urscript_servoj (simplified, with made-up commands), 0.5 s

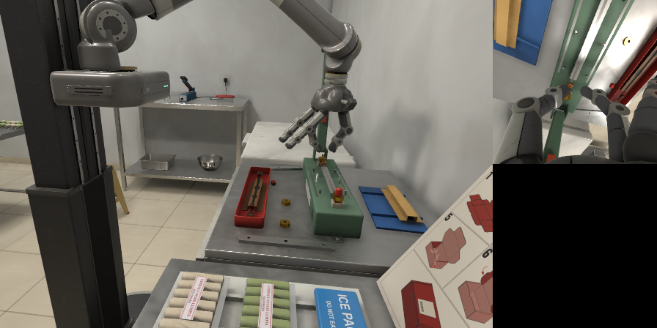R joints -38 55 -43 92 30 64 121, 643 99 143, -3 4 -100, -95 -31 1, 20, tips 0 -23 176, 30 125 157, 0 20 178, -30 125 157. Torso joints 944. Base. Camera 499 -794 366, -10 94 -32, 99 11 3
servoj([-0.6692, 0.9595, -0.7573, 1.6060, 0.5287, 1.1130, 2.1111])
rq_move(221)
set_thumb([0.000, -0.023, 0.176])
set_index([0.030, 0.125, 0.157])
set_middle([0.000, 0.020, 0.178])
set_ring([-0.030, 0.125, 0.157])
set_torso([0.944])
set_base([0.000, 0.000, 0.0000])

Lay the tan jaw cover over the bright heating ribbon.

servoj([-0.7163, 0.9607, -0.8244, 1.6386, 0.5516, 1.0938, 2.2493])
set_thumb([0.000, -0.024, 0.176])
set_index([0.030, 0.124, 0.156])
set_base([0.000, 0.000, 0.0001])
